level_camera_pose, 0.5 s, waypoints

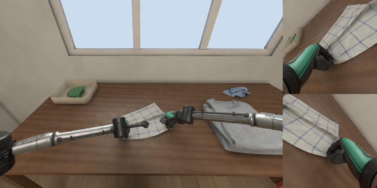R 157 553 431, 1 100 -3, -24 3 97, 0, tips 16 46 121, 21 55 124, 4 55 124, -12 53 122, -27 55 109. L -83 552 375, 0 100 -3, 18 -3 -98, 0, tips 16 -40 123, 21 -54 125, 4 -54 125, -13 -50 122, -28 -52 109. Base. Head 0 32. Camera 1368, 0 59 81, 100 0 0
R539638358501600497476503597000t500500500i500500500m500500500r500500500l500500500 L479638344500600497518497402000t500500500i500500500m500500500r500500500l500500500 B500500500 E500500

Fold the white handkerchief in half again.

R539634357500600499478501598000t501506498i499495499m500499500r500499500 L479634344502600499517499401000t501489496i499507498m500503499r500501500
